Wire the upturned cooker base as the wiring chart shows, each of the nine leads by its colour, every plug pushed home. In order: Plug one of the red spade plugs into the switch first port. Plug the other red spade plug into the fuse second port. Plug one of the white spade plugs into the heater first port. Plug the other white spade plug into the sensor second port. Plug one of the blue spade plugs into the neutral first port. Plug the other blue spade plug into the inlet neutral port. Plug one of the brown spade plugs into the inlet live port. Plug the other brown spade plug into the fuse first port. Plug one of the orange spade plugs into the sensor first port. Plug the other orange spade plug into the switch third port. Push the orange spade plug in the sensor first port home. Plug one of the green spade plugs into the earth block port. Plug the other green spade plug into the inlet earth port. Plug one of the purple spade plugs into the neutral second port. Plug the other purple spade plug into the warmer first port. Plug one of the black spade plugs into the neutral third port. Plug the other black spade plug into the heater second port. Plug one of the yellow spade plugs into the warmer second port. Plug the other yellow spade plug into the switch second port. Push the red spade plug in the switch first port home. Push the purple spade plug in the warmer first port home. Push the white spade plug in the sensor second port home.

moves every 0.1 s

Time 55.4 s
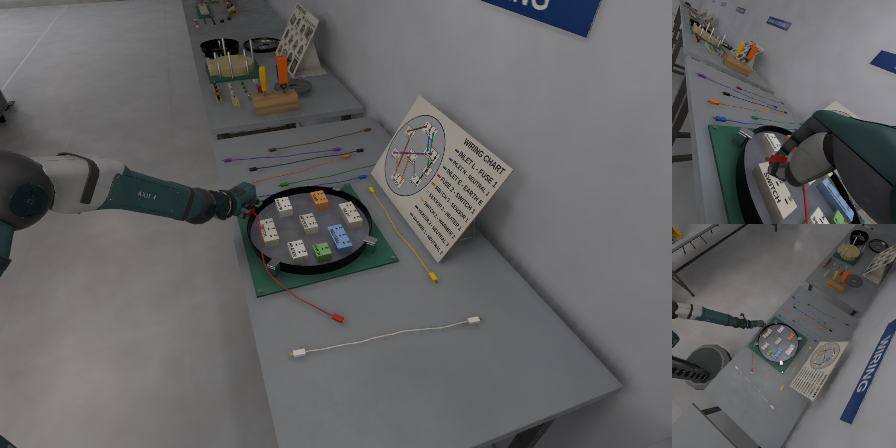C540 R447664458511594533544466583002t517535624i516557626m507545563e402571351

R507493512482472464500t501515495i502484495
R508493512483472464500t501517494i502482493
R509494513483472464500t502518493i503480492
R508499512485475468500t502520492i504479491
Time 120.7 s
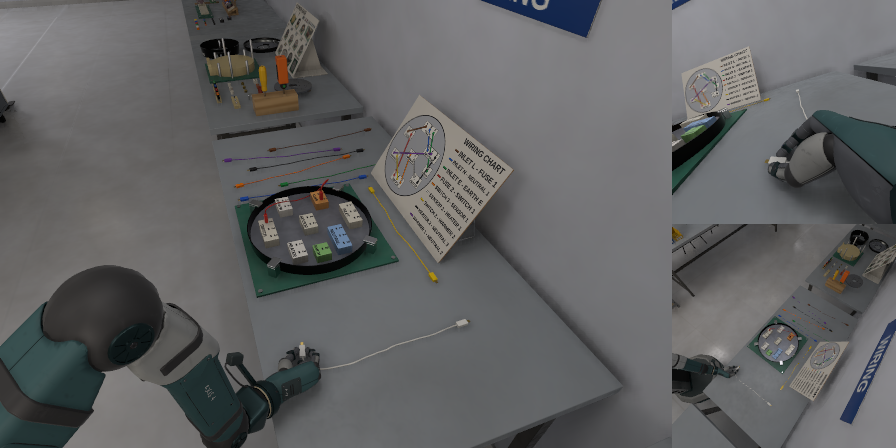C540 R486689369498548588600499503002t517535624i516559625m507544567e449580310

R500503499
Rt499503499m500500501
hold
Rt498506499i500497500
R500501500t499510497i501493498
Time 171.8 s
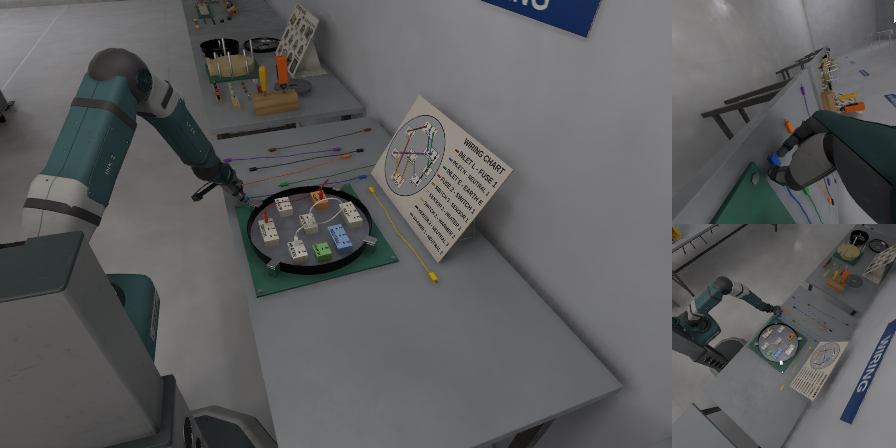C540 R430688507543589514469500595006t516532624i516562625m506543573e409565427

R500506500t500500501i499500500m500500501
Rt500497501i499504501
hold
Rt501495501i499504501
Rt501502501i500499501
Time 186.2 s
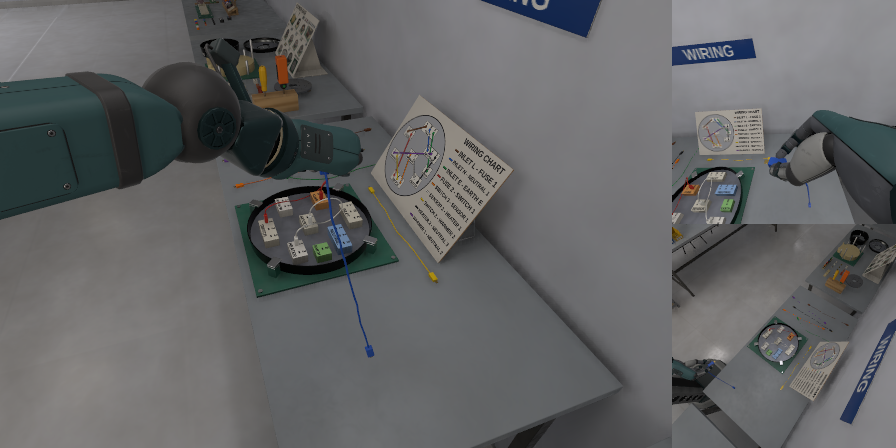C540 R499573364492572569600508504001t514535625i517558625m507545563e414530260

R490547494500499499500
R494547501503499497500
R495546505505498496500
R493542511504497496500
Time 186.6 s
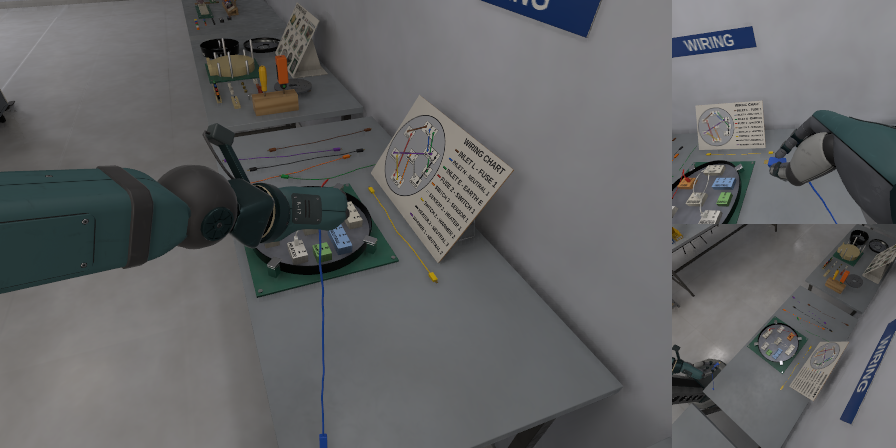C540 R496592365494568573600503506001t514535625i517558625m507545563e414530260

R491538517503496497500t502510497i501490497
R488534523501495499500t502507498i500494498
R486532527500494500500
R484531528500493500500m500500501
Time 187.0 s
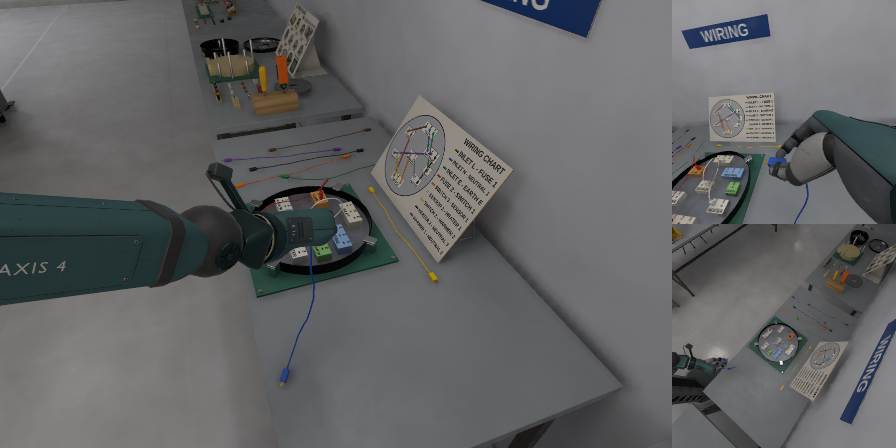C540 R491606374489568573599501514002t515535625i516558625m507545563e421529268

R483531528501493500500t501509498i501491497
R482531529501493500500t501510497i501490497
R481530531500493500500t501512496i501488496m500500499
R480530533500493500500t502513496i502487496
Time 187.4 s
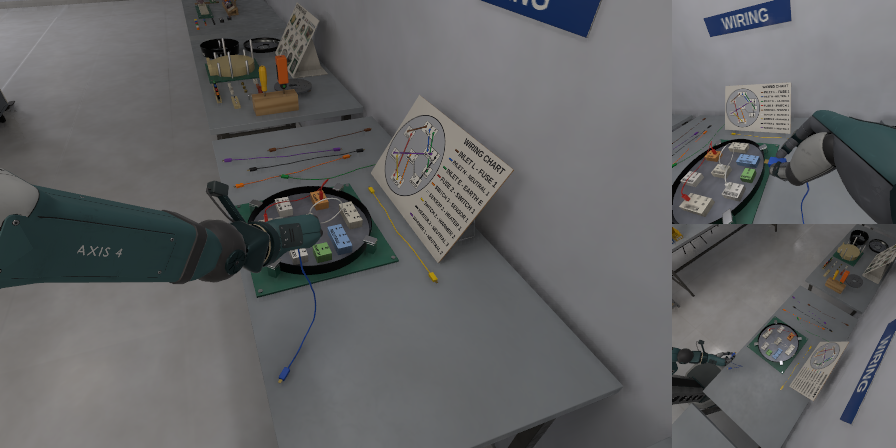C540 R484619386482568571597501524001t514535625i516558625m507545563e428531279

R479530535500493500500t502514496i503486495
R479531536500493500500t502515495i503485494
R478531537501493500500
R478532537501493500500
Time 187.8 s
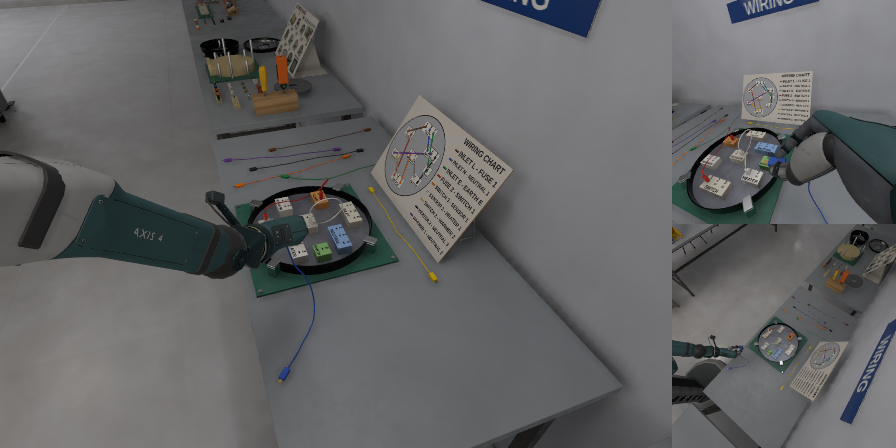C540 R475632401475567569594501533001t514535625i517558625m507545563e434535295

R478533537500493500500
R477534538500493500500
R477534539500494501500
R476534540501494501500
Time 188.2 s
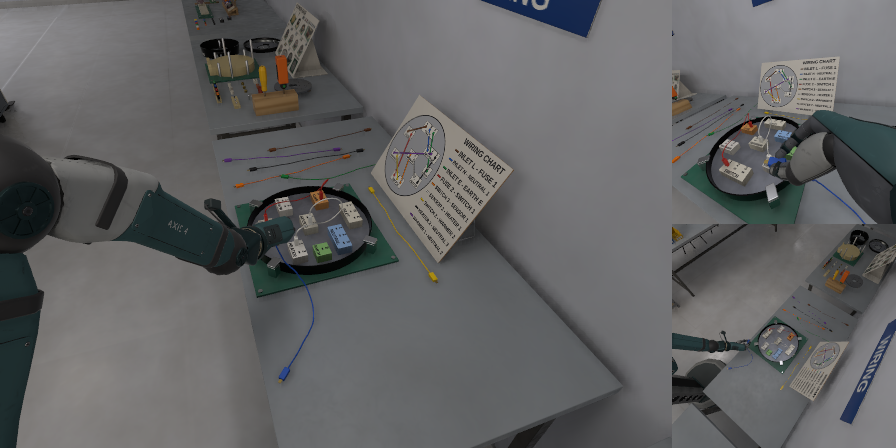C540 R466646417468568566591502542001t514535625i517558625m507545563e437544311

R475533542501493500500
R474532545501493500500
R474531546500493500500
R476532540500494500500
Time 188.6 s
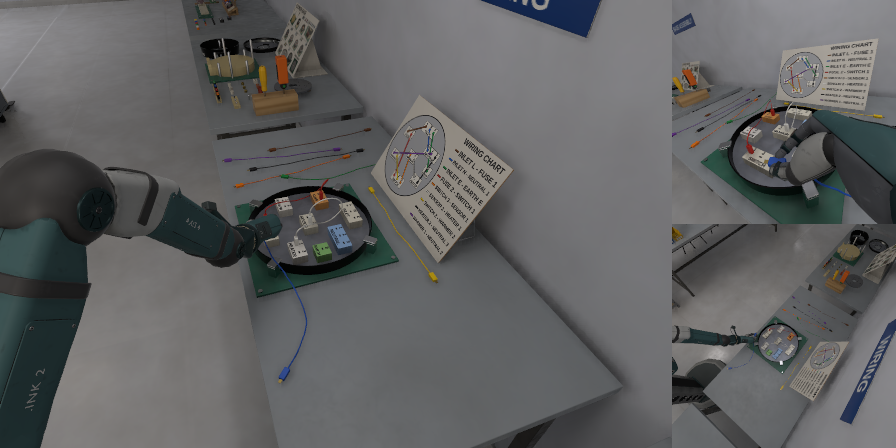C540 R455659435462568563586501551001t514535625i517558625m507545563e437558327

R480534531501496500500
R488535517501498500500
R496534507
R500527501t503513496i501488496
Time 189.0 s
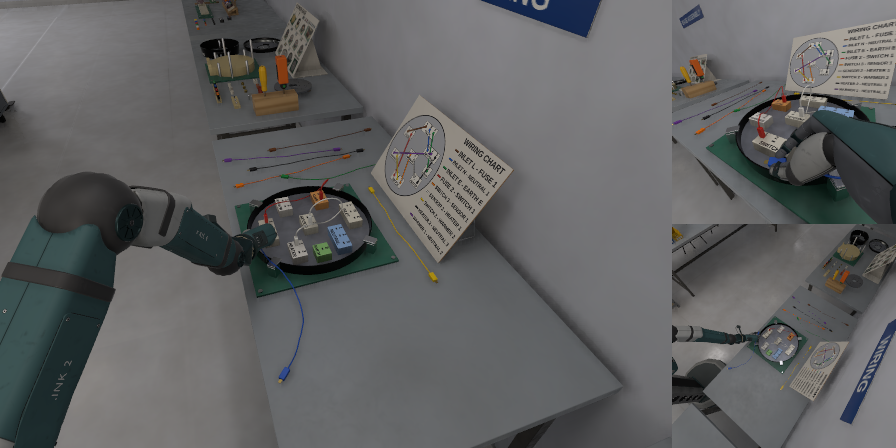C540 R450674441460567562584501553001t514535625i517558625m507545563e436570337

R500519500500500500500t502508498i500492498
R500509500t502507498i500494498
Rm500500501
hold
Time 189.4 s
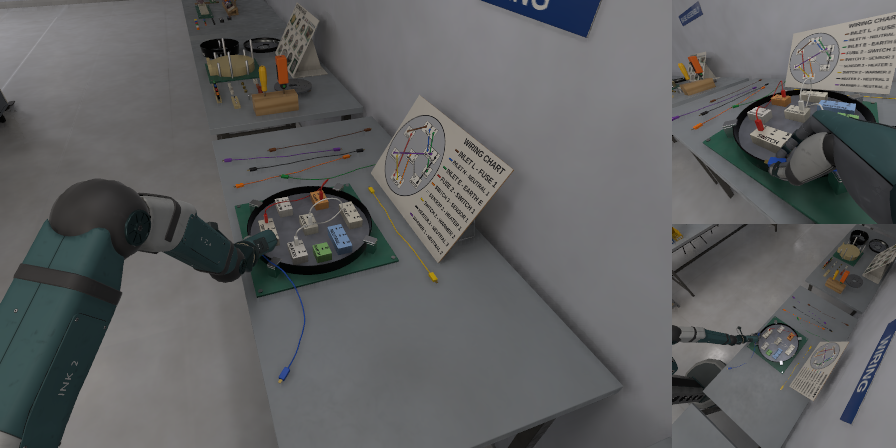C540 R450677441460567562584501554002t515535625i516559625m507545563e436574339

hold
hold
R501501500501500500500t501506498m500500501
R502503500t500505499i501495499m500500502
R502504500501500500500m500499503
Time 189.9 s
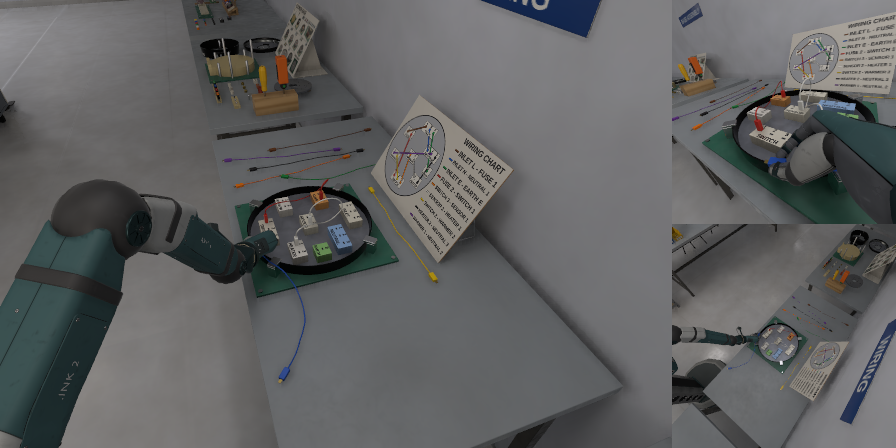C540 R451678441460567563585501553002t515535625i516559625m507545564e437574340

R501504500
R500505499m500499502
R500506500
R500505500
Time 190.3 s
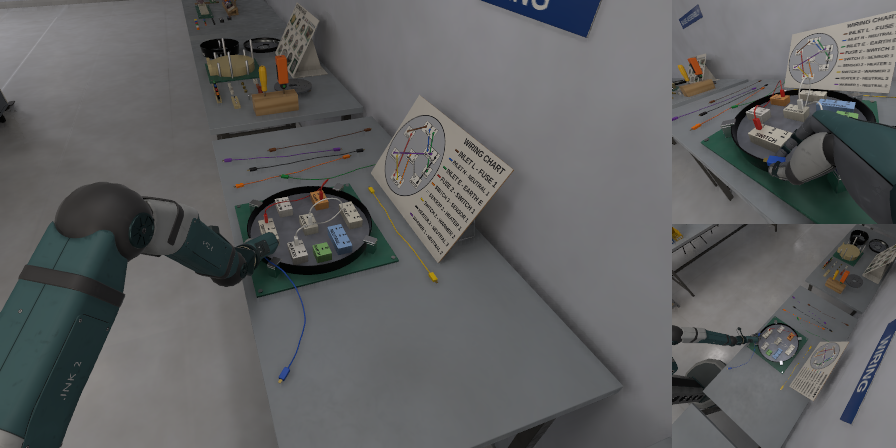C540 R451679441460567563585500553001t516535625i516559626m507544567e437575340

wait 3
Rt499505498i500496498m499500501
hold
hold
Rm500500501
R500500499t499506499i501494499
R500492500t499512497i502488497
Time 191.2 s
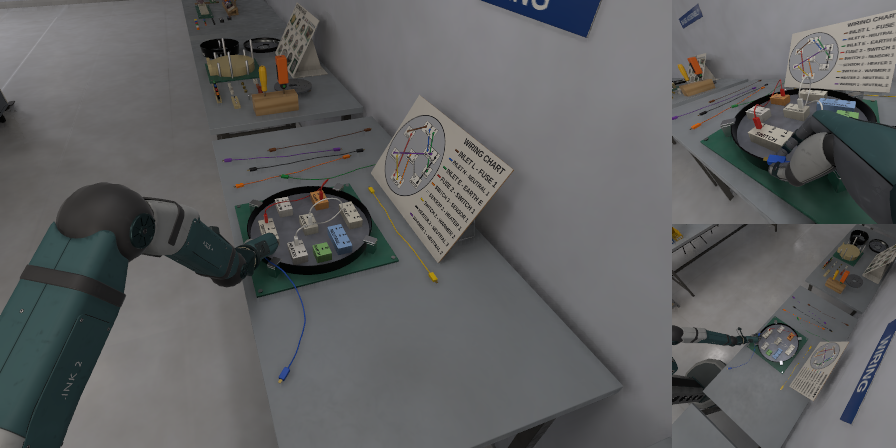C540 R451679441460567563585500553001t515535625i516559625m506543569e437575340

R501481501500499499500t500518494i503482493m500501498
R504471503499497494500t501514495i502485494m500500497
R509468505497493487500t501509497i501491497
R517474510493487476500m500500497
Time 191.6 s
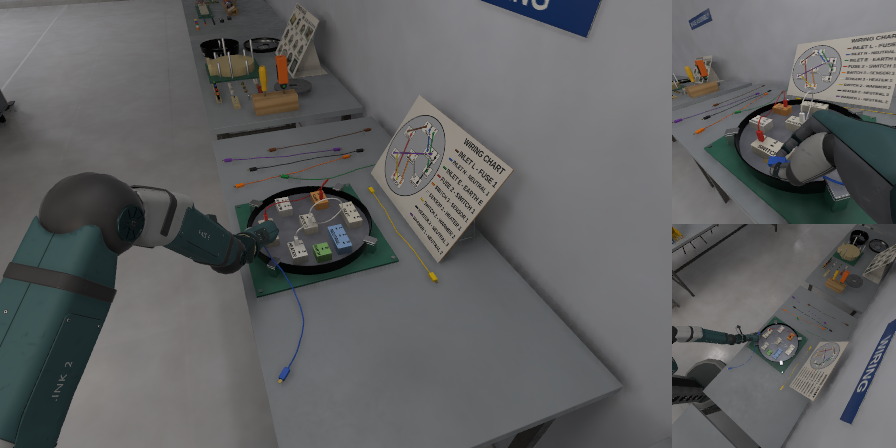C540 R453670442463571560582494557001t513535625i516558625m506544566e437569337

R524482513491481467500t502510497
R529487515489478462500m500501498
R532489515489477461500t502512496i502489496m500501498
R535490514488477460500t502514495i502487495
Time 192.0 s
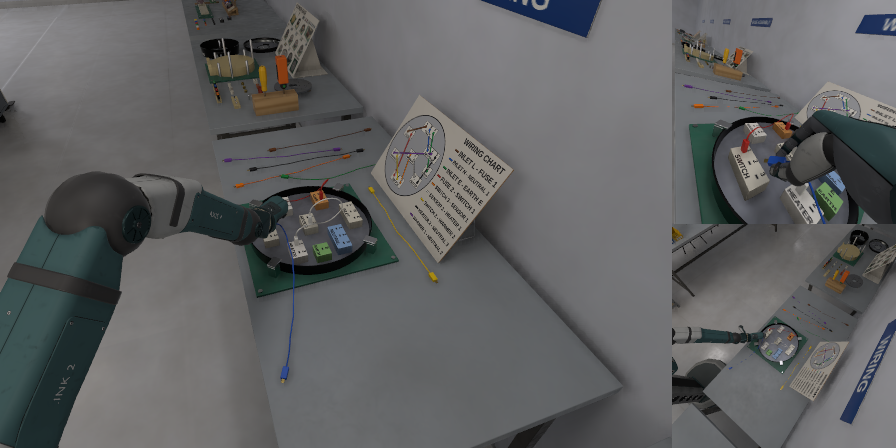C540 R465664447490591541552470580001t514535625i516558625m506545564e440570336

R538491514488476460500t502516495i503485495
R539491514487477461500t502518494i503484494
R541492513487477461500t502520493i503482493
R542493513487476461500t503520493i503481492
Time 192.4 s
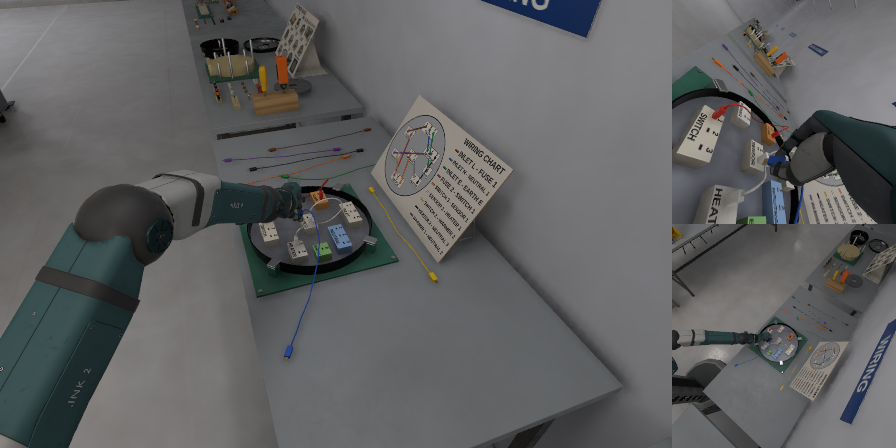C540 R482661452531591527504471596001t513536624i516558625m506545563e444575338

R541496513487477463500
R532506511490482471500
R522516507493488481500
R512526503497494490500
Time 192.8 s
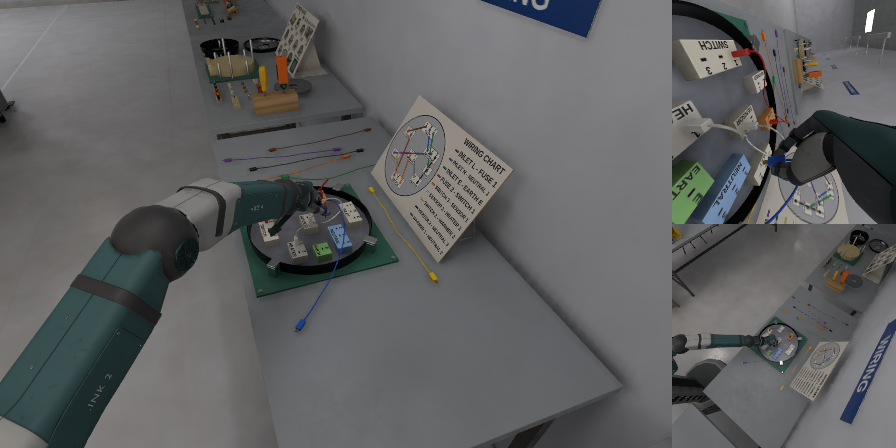C540 R497662457559576526470491595000t512537624i520558626m506545563e448586341

R506529501t506519493
R507524502500500499500
R511513504500501500500t506513496i498486494
R512505504t506508498i497491497
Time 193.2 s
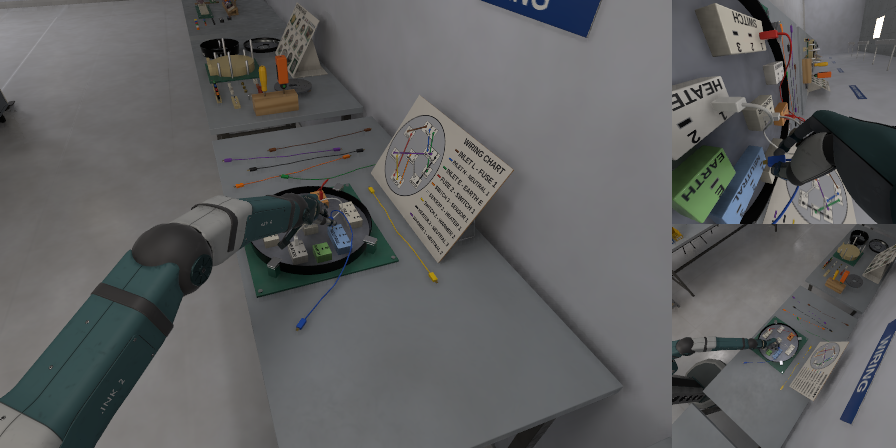C540 R501671458562574525469494595000t513537624i519558626m506545563e450594343

R510501504501501500500
Ri501491497
Rt501510497
hold
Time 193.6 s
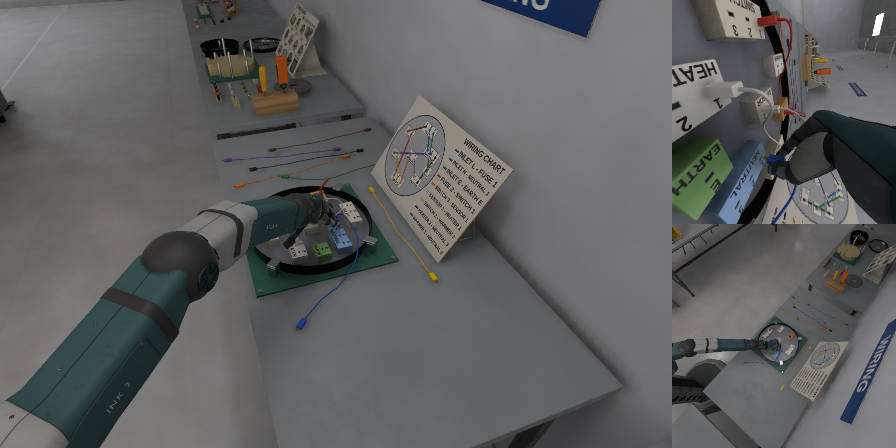C540 R503672459562574525470493595001t517535625i516558626m506545563e451597344

hold
hold
R500501501493497498500t499509497
R500502502487494496500
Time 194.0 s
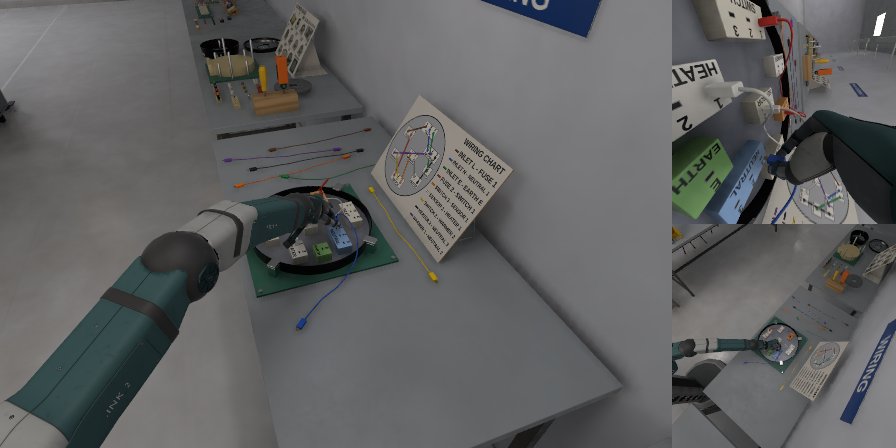C540 R503672459563574524468496595001t517536625i516559626m506545563e451598344

R500505502489495497500
R500507501t500512496i502489496
Rt501514496i502487495
Rt500509497i501491497
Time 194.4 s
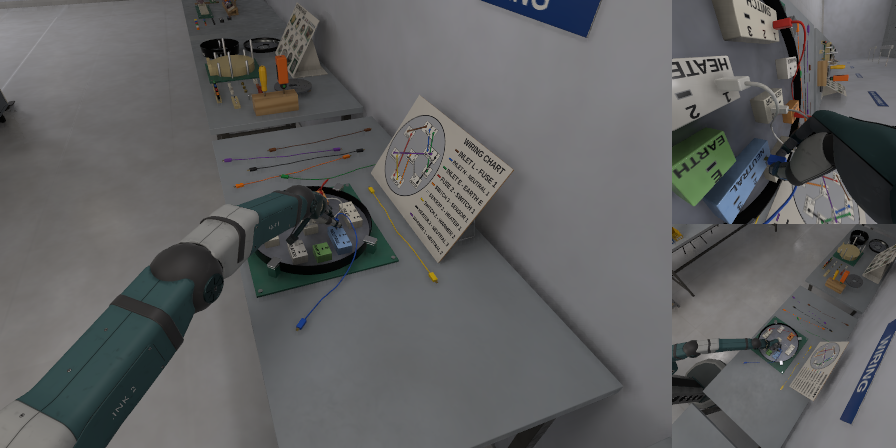C540 R503674459563575520464506593001t515536625i516558625m506545563e451604345

R500502499500500500500t501511497i501489496
Rt501510497i501490497
R500501500t502512496i502488496
Rt502514496i503486495
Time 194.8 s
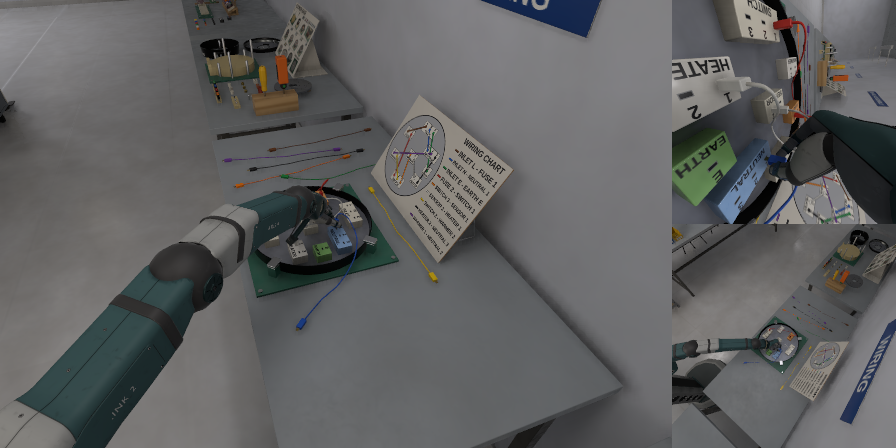C540 R503674459563575520464506593001t515536625i516559625m506545563e451604345

Rt502516495i503484494
Rt502518494i503482493
Rt502519493i503480492
R500499500
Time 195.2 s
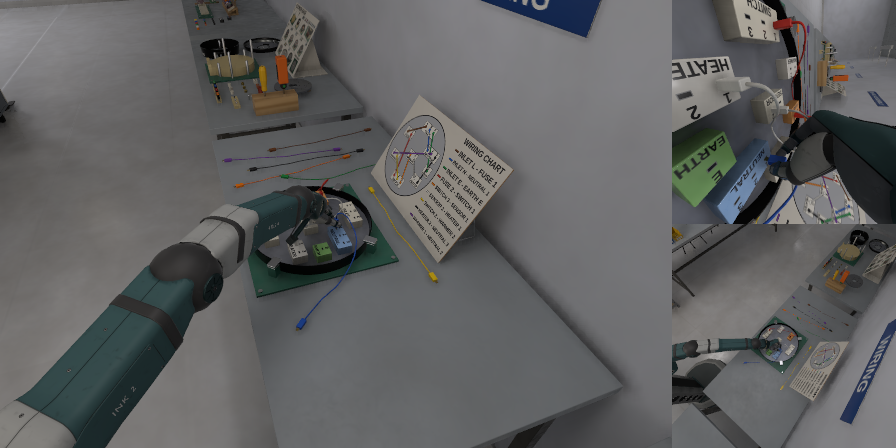C540 R503674459563575520464506593000t514536624i517559625m506545563e451604345

R500497500
R501496500i501479491
R500495499t503516495i500483493
R500495500t504510497i500488496
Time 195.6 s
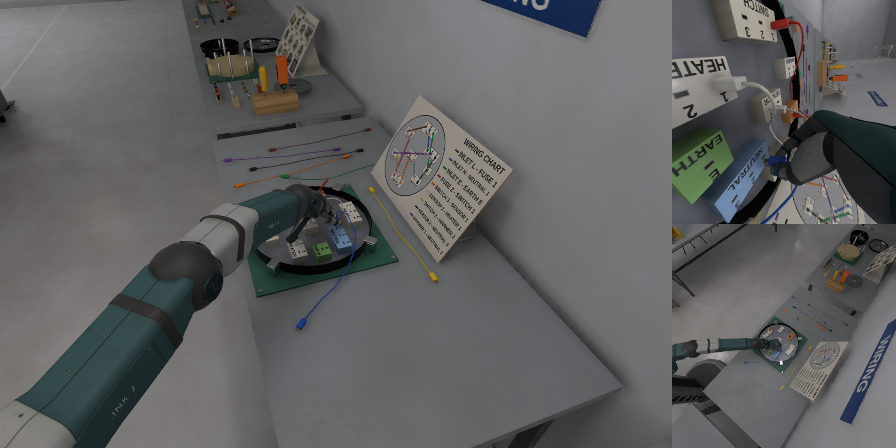C540 R503673459563575520464506593000t513536624i516558625m506545563e451603345

R500495500t504508498i502491497
R500497500t503509497
hold
Rt501510497
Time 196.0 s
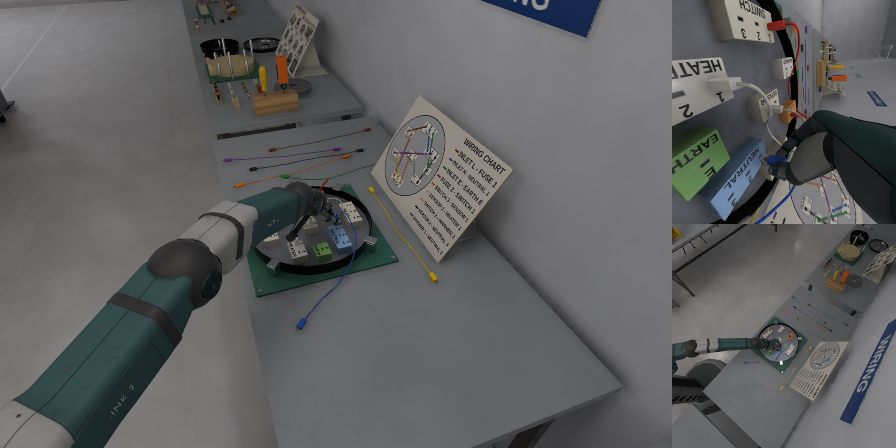C540 R503671459563575520464506593001t515535625i517558625m506545563e451602345

hold
hold
R500503499505502500500
R500506498510503500500
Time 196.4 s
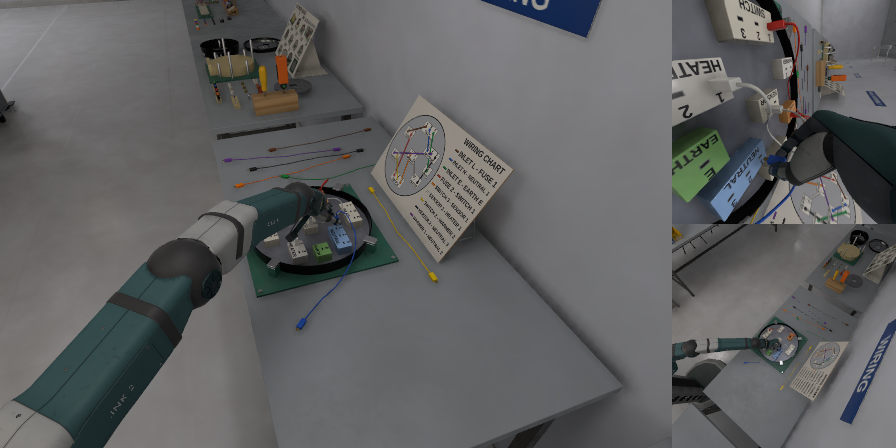C540 R503672459563574521465504594002t515535625i517558625m506545563e451601344

R500508498508502500500
R500507500504501500500
hold
R500503500500500500500i501490496
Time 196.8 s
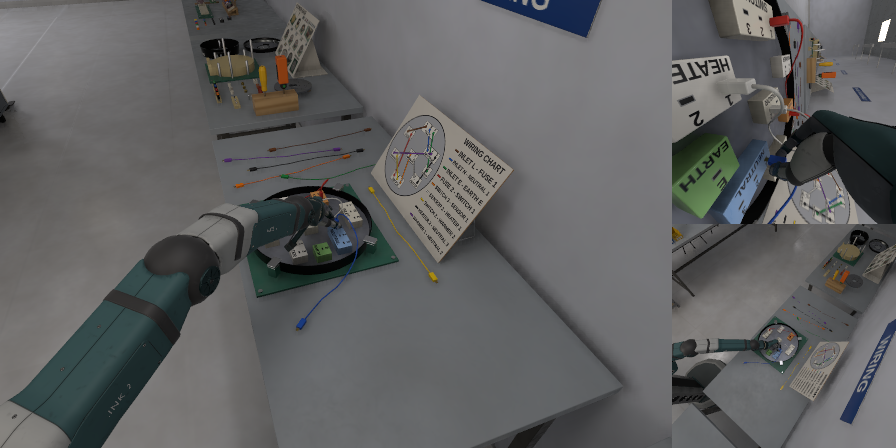C540 R503674459564573525467496594001t514535625i517558625m506545563e451599344

Rt502513496i501488495
Rt503515496i502486495
Rt503517494i502484494
Rt504518493i503483493
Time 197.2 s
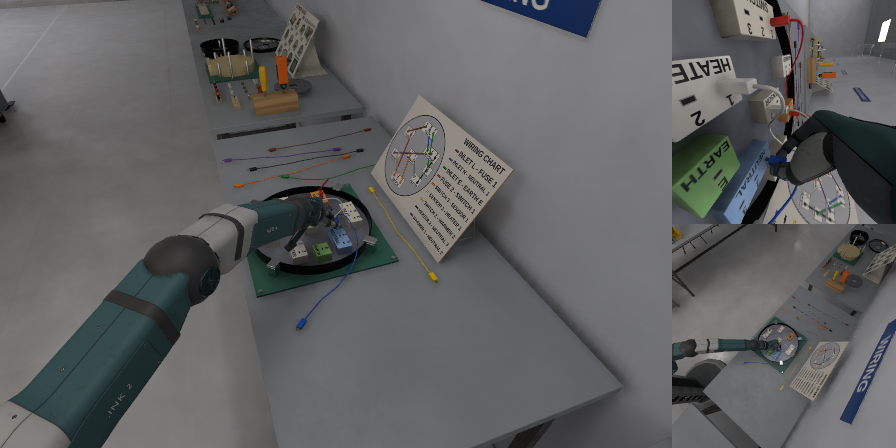C540 R503674459564573525467496594001t514536625i516558625m506545563e451599344

Rt504520493i504481492
hold
Rt504522491i503477490
R500502499501501501500t505526489i502473487
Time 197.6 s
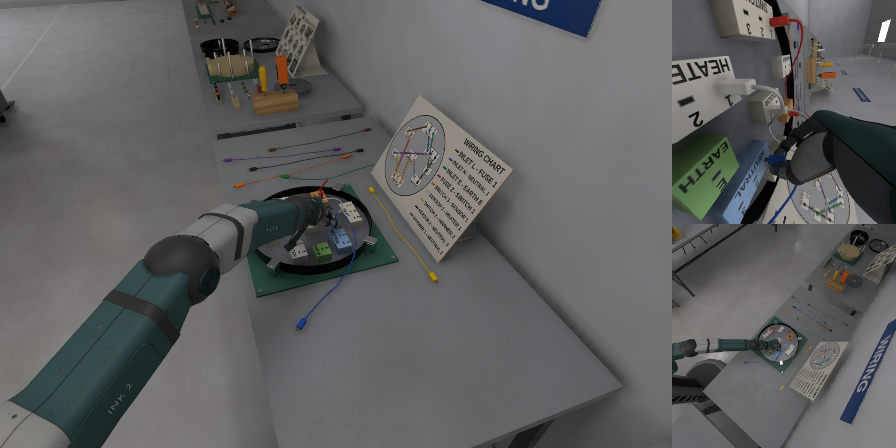C540 R503674459564572525467496594000t514537624i520558625m506545563e451599344

R500503498502502503500i501472486
R500504498504503503500t506526489
R501505498505504504500
R501507498505504504500
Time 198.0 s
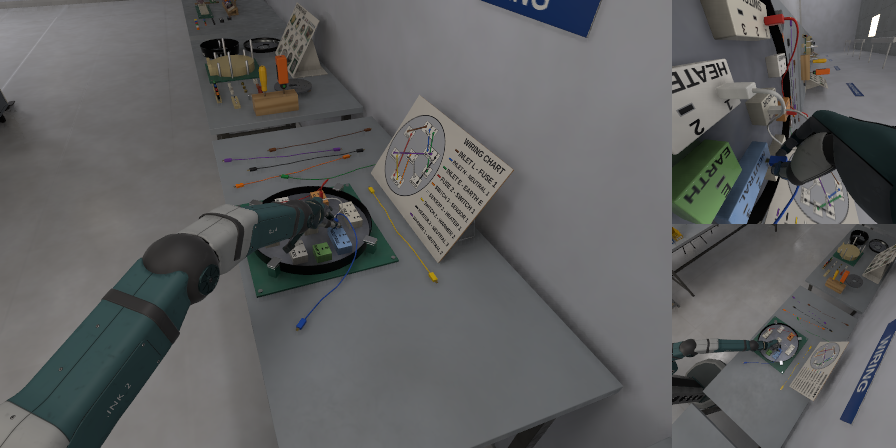C540 R503674459562573527471489595000t512537624i516558625m506545563e451598344

R501508498505503503500
R501510498504503503500
R501511499503502503500
Rt510526489i505473487
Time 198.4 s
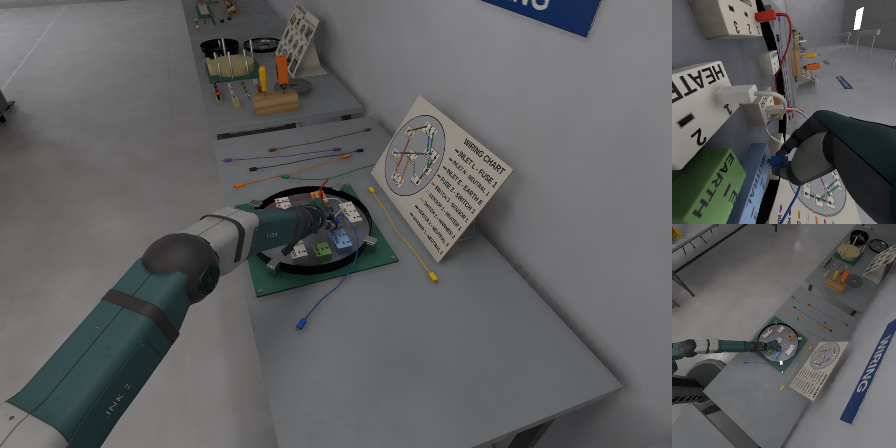C540 R503675458560574530475481595000t511538624i516558625m506545563e452598344

hold
hold
hold
hold
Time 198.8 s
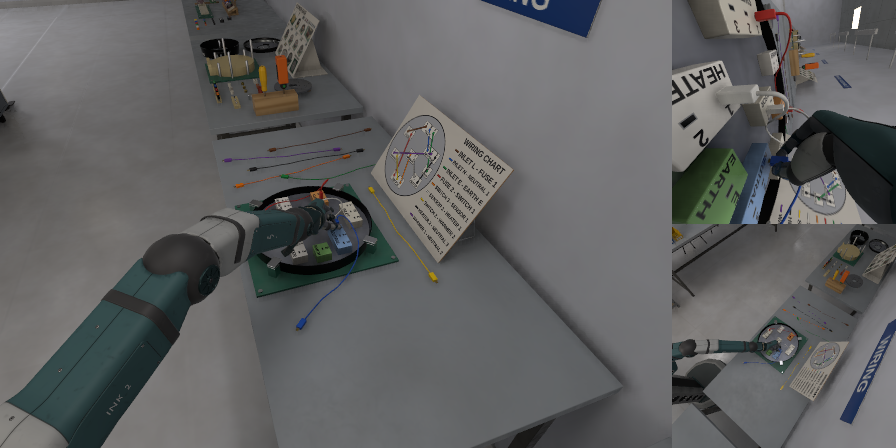C540 R503675458560574530476481595000t511538624i516558625m506545563e452598344

R500506499t505514496i502486495
R500503500t499500500i500499500
R500503500t500498500i500502500
R500501500498499500500t501496500i500504500
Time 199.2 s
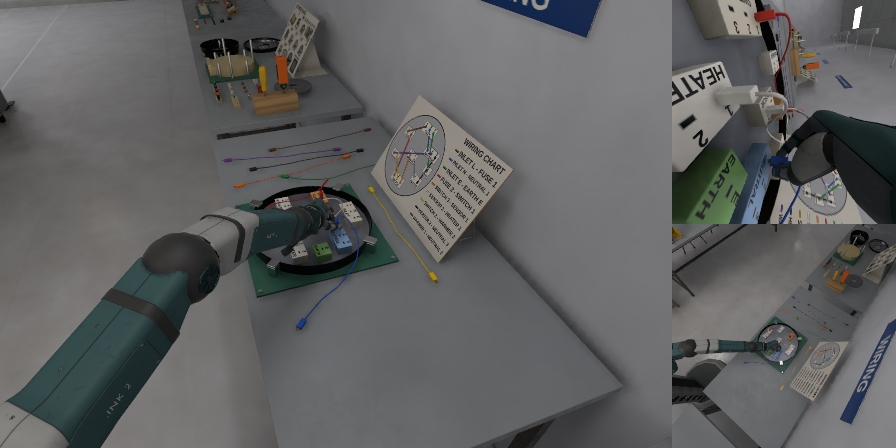C540 R503675458560574530476482595002t510536624i515560626m506545563e452598344

R500493501490495496500t501497500
R500483503483491493500
R500483502486493495500t501497500i500499500m500500502
R500489501t502498500i500499500
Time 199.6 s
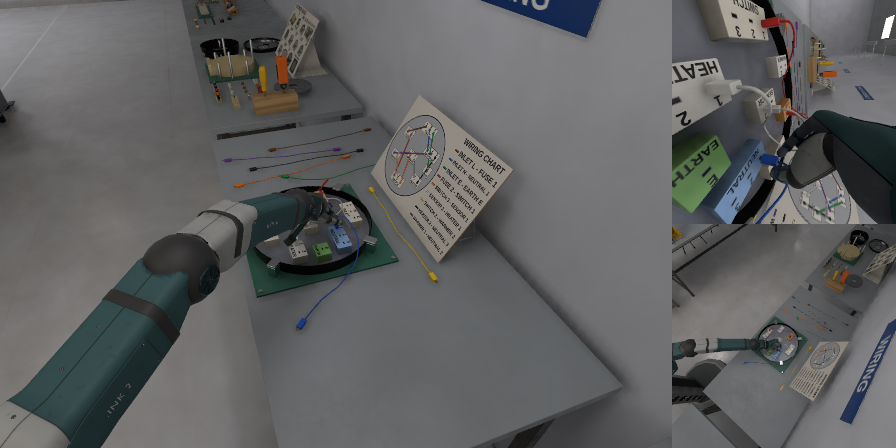C540 R503671459563575522467499594006t511533624i516563625m506545563e451599344

R500495500498500500500m500499507
Rt502499500m500499504
R500500500500500500500t502499500m500497505
Rm500499504
